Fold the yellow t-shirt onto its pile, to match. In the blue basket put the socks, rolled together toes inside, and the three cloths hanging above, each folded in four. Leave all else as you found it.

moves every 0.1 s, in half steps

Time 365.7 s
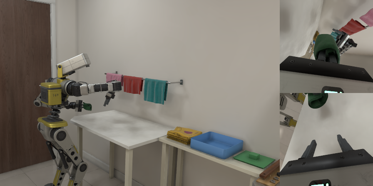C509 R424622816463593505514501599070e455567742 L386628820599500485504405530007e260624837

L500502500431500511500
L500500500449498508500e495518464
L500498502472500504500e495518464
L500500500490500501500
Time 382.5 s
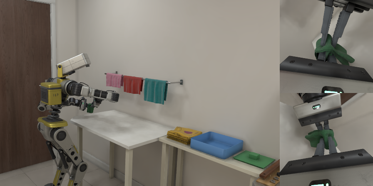C509 R384632851444555562495423563015e449591755 L386637857582532547505577437006e270634832

R500502500500500500493
R500500500500500500493
R500500500500500500494
R500500500500500500494
R500500502500500500494
hold
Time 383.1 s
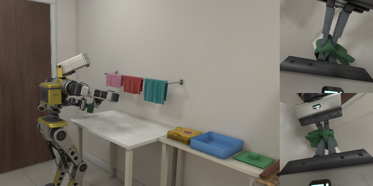C509 R384632851444554562495423563011e449592755 L386637857582532547505578437006e270634832

hold
hold
R498498502 L500500498500500500507
R498496504
R498494504
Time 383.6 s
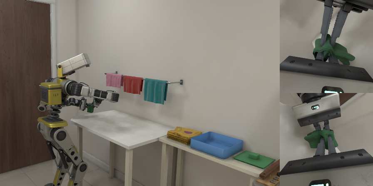C509 R383632852444554562495423563011e449591755 L386638857582532547505578437014e270634832

hold
R504500504 L500500500
R509504509
R517508511
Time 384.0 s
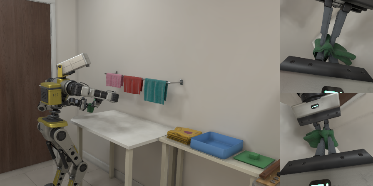C509 R384632853443554561495423563011e449592755 L386638858582532547505578437014e270634832

R527510514
R535512519502502498500
R539512521e498506502
R544514523
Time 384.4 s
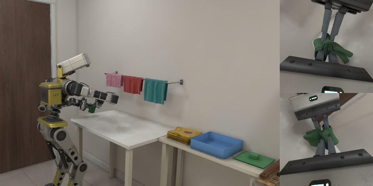C509 R388634855441554561494422563011e448595755 L387638858582533547505577437014e271634832

R550516526500506496500
R554518528
R556518528
R554516526
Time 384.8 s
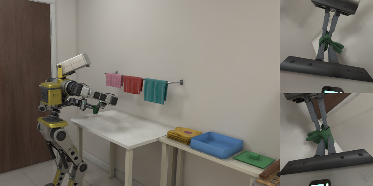C509 R396637859443554562494422563010e446598756 L387638857582533547505577437013e271634832

R537514519
R529512516
R521510512
R512506507
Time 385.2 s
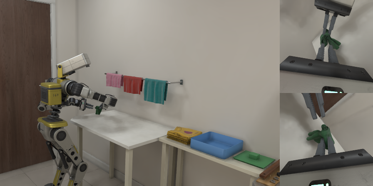C509 R403639863444554562495422563010e445601758 L386637857582532547505577437013e270634832

hold
hold
hold
hold
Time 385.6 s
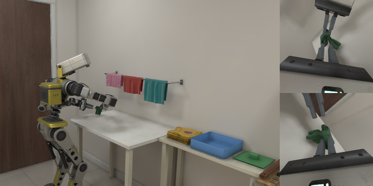C509 R403639863444554562495422563010e444601758 L386637857582532547505577437013e270634832

hold
hold
hold
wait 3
R509496487498508498500
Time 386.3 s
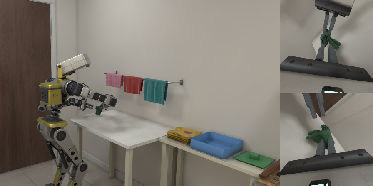C509 R403639863444554562495422563010e444601758 L386637857582532547505577437013e270634832

R520492473496516496500e528464470
R529486460494526494500e539442457
R534484450493532491500e540428453
R534482444491534491500e534428450
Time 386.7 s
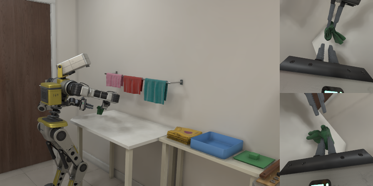C509 R409637855458559569502425566010e452590750 L386638857582532547505577437013e270634832

R534480442490534493500e526440448
R534482442490534493500
R536484443492534493500
R538484445493536491500
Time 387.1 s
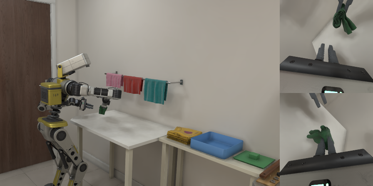C509 R416633843479565573514428568010e456582738 L386637857582532547505578437013e270634832

R540482443493536491500
R538480443491536491500
R538482443490536493500
R538482443492536493500
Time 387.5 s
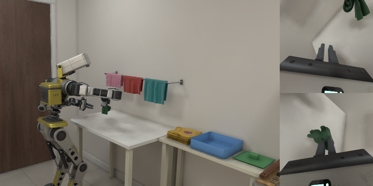C509 R425629831503570571528431567010e457582728 L386637857582532547505577437013e270634832

R538482441493534491500
R537482439491534491500
R537482439491536491500
R537482439491536491500
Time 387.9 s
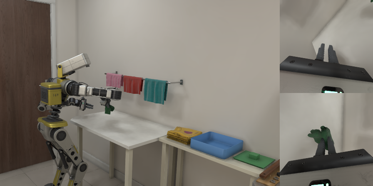C509 R433625817525573564540432562010e457580721 L386637857582532547505577437013e270634832

R537482439490534493500e499480480
R532484442492532493500
R528486448492530493500
R523488460492524495500
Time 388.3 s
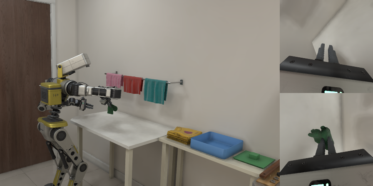C509 R440621805543574552550433555010e457577717 L386637857582532547505577437013e270634832

R518490471494518496500
R509496483
hold
hold
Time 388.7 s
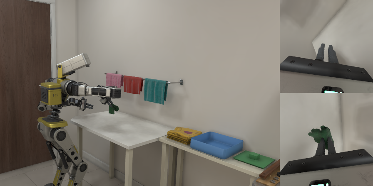C509 R442620801548574547553433552010e457576716 L386637857582532547505577437013e270634832

R500500502500502502500
hold
hold
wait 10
L502496500502502500500
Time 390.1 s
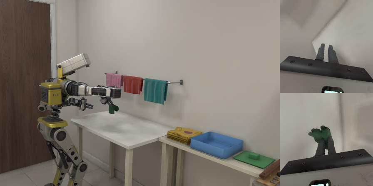C509 R442620801548574546553433552010e457576717 L386637857582532547505577437013e270634832

L506488502508504499500
L512478503516508497500
L518466505526510498500e507500509
L524454506536514497500e511502511
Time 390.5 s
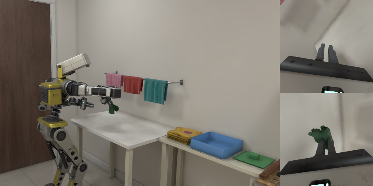C509 R442620801548574546553433552010e457576717 L389633858585526546503584446013e271633834

L528442502546516495500
L528432500557518494500
L531422494567520495500e516494525
L531414488575520494500e520496526
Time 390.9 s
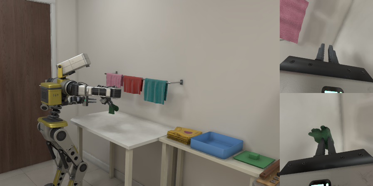C509 R442620801548574546553433552010e457576717 L395619858591505540501599484013e275633839

L532406480583520492500e522494530
L528404472593518493500e524488534
L525404464601516491500e523486536
L520410451609514488500e525484538
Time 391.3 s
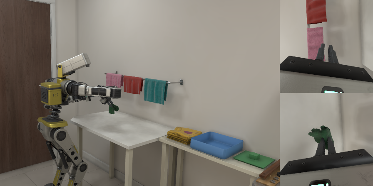C509 R442620801548574546553433552010e457576717 L401599852595479522508587549013e280630846

L514416443615512486500e525482538
L511424435621508485500
L505438428626508481500
L502456424630506478500
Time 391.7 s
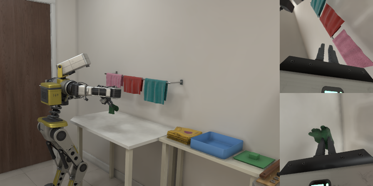C509 R442620801548574546553433552010e457576717 L404582839592464487519515597013e285625856

L498476424632506474500e526472534
L495494425634508472500e523466538
L491512435637510470500e521460540
L490532449635510468500e519458538
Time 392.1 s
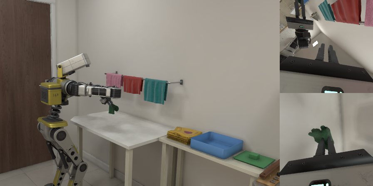C509 R442620801548574546553433552010e457576717 L403581823584478451517424563013e290618863

L489544465633514468500e517454535
L485556481633518470500e516452531
L482564497628524471500e512452529
L479570512624530475500e510452527
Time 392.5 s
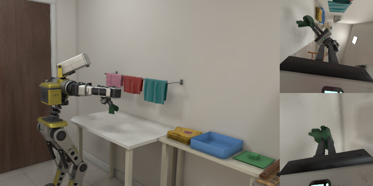C509 R442620801548574546553433552010e457576717 L400592818576518437497405470013e293608870

L478572528620532481500e508450525
L475570544615534486500e506450521
L470562556609538494500e507456519
L467552568600538499500e503456516
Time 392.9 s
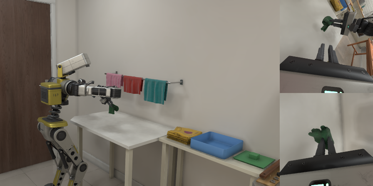C509 R442620801548574546553433552010e457576717 L395605825567555450476452416013e294598875

L466542576592538503500e503458512
L464530580586536508500e497460512
L464520582577532512500e499464508
L466510578569530513500e500468506
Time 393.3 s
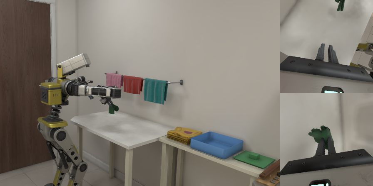C509 R442620801548574546553433552010e457576717 L387614844552584484449516415013e294590877

L466502574559526516500e498470506
L469496566551522518500e496474506
L472494558545518515500
L474492550537514515500
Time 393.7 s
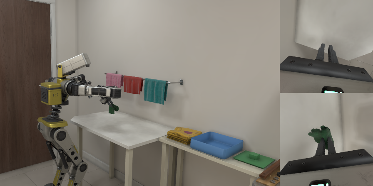C509 R442620801548574546553433552010e457576717 L381613857543590507434536434013e293584878

L477492540529512514500
L484492531521508510500
L489494519514504507500
L493496510508502505500
